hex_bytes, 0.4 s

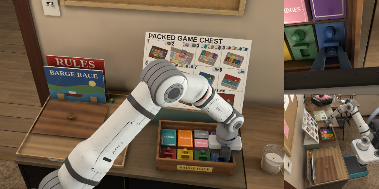R 290 969 770, 1 100 0, 100 -1 -9, 26. Base. Camera 1007, 0 64 77, 100 0 0

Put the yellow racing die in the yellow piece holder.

802801744800800800C63800800800
